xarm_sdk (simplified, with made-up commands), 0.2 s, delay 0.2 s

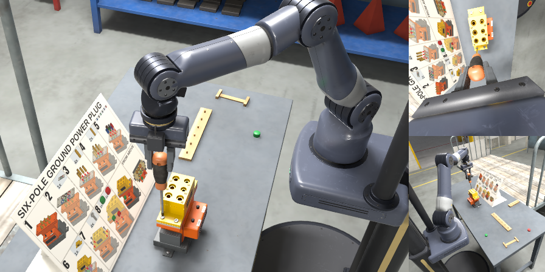R 444 401 1130, 0 0 -100, -99 -14 0, 31. Base. Camera 187 1100 1893, 17 -72 -68, -96 -27 4
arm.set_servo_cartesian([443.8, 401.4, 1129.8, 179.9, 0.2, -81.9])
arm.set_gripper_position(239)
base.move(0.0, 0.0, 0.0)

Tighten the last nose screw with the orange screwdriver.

arm.set_servo_cartesian([440.8, 401.3, 1130.5, 179.8, 0.1, -26.8])
arm.set_gripper_position(164)
base.move(-0.1, 0.0, 0.0)
